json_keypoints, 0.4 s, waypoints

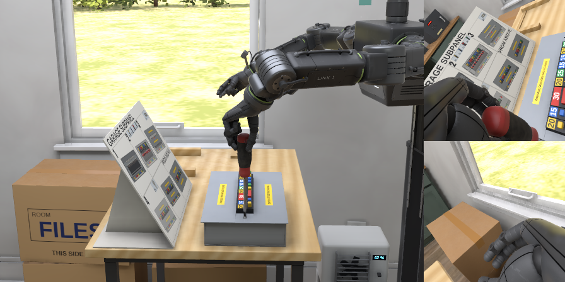R 519 -400 191, 72 34 -60, 26 -94 -22, 18, tips 13 24 104, 20 54 105, 5 55 105, -8 34 56, -18 33 50. L 613 452 244, 0 1 -100, -65 76 1, 21, tips 13 -23 104, 21 -59 106, 6 -53 105, -8 -36 47, -18 -35 43. Base. Camera 861 1698 619, -14 -95 -27, -99 15 -1
{"right": {"points": [432.6, -440.6, 263.0, 514.4, -382.2, 194.8, 524.1, -417.9, 186.4], "thumb": [12.5, 24.1, 104.2], "index": [20.0, 54.1, 105.3], "middle": [5.1, 55.1, 105.2], "ring": [-8.3, 33.7, 55.7], "little": [-18.0, 32.7, 50.2]}, "left": {"points": [613.0, 450.2, 364.1, 599.3, 467.5, 244.4, 626.1, 436.4, 243.9], "thumb": [13.1, -22.7, 104.3], "index": [21.4, -59.1, 105.7], "middle": [5.6, -53.5, 105.3], "ring": [-8.3, -36.3, 46.9], "little": [-18.0, -34.7, 42.6]}, "base": [0.0, 0.0, 0.000]}

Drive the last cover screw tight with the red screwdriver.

{"right": {"points": [432.1, -440.2, 263.4, 513.9, -381.8, 195.1, 523.6, -417.6, 186.7], "thumb": [12.5, 23.9, 104.3], "index": [20.0, 53.6, 104.8], "little": [-17.9, 32.5, 50.1]}, "left": {"points": [605.5, 453.3, 366.8, 594.3, 457.3, 246.6, 619.3, 450.3, 246.9], "thumb": [15.1, -41.7, 98.3], "index": [18.3, -44.0, 101.0], "middle": [5.5, -48.3, 102.8], "ring": [-8.6, -35.6, 46.5], "little": [-17.4, -34.0, 43.4]}, "base": [0.0, 0.1, 0.000]}
